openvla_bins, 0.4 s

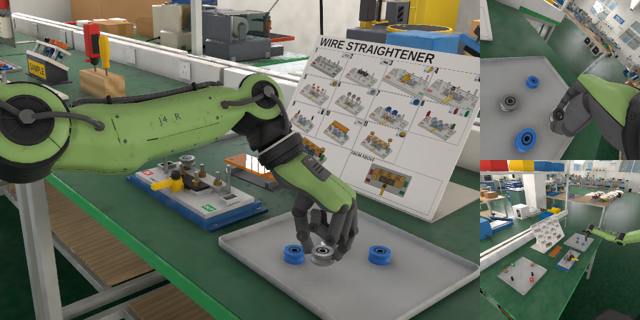R 116 122 731, 0 95 32, 90 14 -41, 14, tips 15 25 124, 15 66 125, 7 43 66, -10 41 58. Base. Camera 423, 1 -94 -35

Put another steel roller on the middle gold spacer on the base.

116 70 146 121 96 113 0 128 128 128 128 128 128 128 129 126 128 129 127 128 128 128
